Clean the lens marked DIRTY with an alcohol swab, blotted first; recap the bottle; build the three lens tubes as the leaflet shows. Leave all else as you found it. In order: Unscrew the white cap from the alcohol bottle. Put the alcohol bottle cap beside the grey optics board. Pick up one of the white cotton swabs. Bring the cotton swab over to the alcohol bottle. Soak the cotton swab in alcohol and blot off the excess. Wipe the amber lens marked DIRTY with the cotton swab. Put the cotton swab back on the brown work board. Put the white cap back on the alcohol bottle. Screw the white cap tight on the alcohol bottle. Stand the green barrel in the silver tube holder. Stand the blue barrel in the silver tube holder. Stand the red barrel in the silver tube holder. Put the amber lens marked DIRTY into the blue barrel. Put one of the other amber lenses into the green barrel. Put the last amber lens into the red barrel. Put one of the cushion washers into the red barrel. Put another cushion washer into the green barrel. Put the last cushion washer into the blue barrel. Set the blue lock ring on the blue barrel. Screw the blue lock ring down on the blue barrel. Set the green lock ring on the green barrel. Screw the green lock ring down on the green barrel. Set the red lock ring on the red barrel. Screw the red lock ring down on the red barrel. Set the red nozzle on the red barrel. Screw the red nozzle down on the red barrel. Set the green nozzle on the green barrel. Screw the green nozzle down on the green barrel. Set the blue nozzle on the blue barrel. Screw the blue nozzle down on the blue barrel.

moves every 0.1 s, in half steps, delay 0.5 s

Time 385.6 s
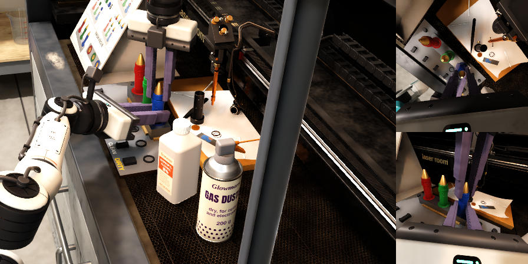C535 R492671510568533566570500428023e446636391 L490659508499600499592500462024e436588560

L500500500500600500500
L500500500500580500500
L500500500500548500500
hold
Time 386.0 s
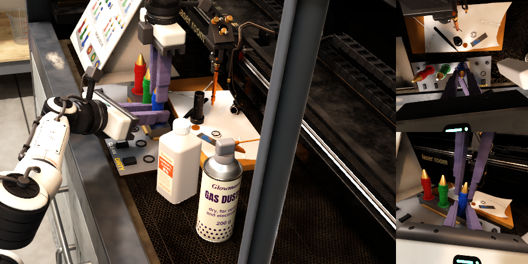C535 R492671510569532565569500427023e446636391 L490659508500600500532500405024e436590560

hold
hold
L498502501500500500510
L498502501500500500509
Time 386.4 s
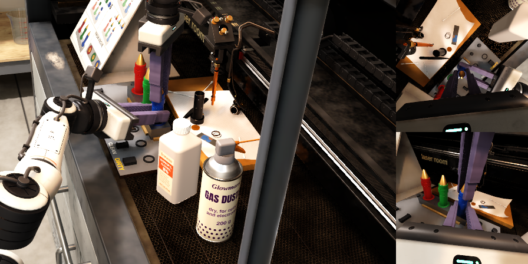C535 R492671510569533565569500427023e446636392 L490659508500600500461500408024e436592561

hold
L500500500
L500500500500486500500e499490498
L500500500500460500500
L502498499500434500500
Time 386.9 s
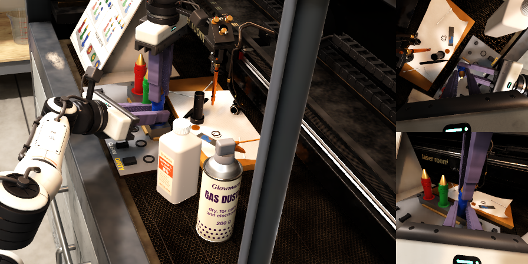C535 R492671510568532566569500428023e446636391 L490659508500600499455499411024e436592561

L500498500500414500500
L500500500500404500500
L500500500500402500500
L500500500500402500500e497488499
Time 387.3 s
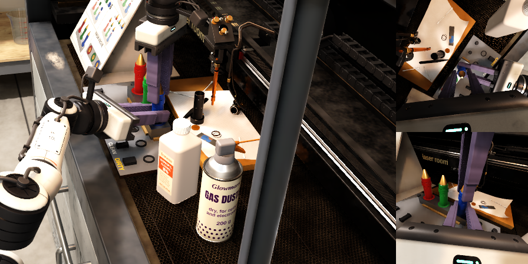C535 R492671510568532566570500428023e446636391 L490659508500600500458499409033e436592561

L500500500500400500500
L500500500500400500500
L500500500498402501500
L500500500498410501500e499490498
